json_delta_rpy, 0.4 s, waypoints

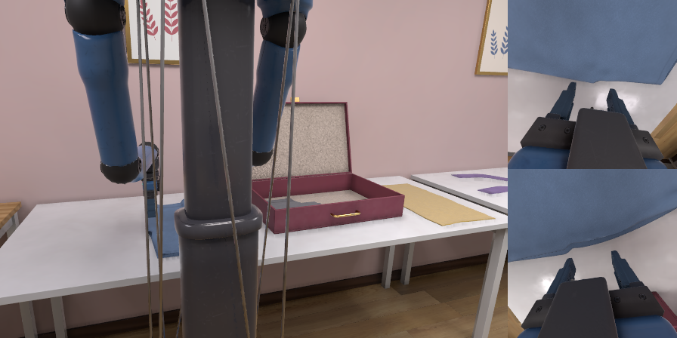R 520 -141 82, 0 5 -100, 99 12 0, 69. L 476 120 95, 0 0 -100, -100 1 0, 60. Base. Camera -766 146 566, 92 -31 -25, -32 -95 2

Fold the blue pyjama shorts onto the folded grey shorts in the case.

{"right": {"position": {"x": -32.9, "y": 32.4, "z": -22.6}, "rotation": {"roll": -2.2, "pitch": -0.4, "yaw": -6.2}}, "left": {"position": {"x": 6.4, "y": -16.1, "z": -41.9}, "rotation": {"roll": 0.0, "pitch": 0.0, "yaw": 0.1}, "grip": 0.73}, "base": {"forward": 0.0, "left": 0.1, "turn_left": 0.0}}
